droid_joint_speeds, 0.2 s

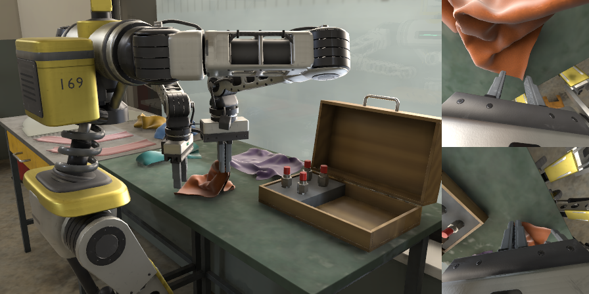R joints 91 40 -111 136 -104 75 31, 275 -122 867, 0 0 -100, -91 41 0, 2. L joints 71 15 -108 124 62 -83 62, 232 17 800, 1 2 -100, -78 -63 -2, 40. Torso joints 402. Base. Camera -343 -896 1207, 59 76 -28, 78 -62 -1

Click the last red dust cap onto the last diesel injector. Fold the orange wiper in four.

[0.00, -0.01, 0.00, 0.00, 0.00, 0.00, 0.00, 1.00, -0.12, -0.13, -0.07, -0.15, -0.12, 0.02, 0.07, 0.63, 0.000, 0.000, 0.000, 0.00]
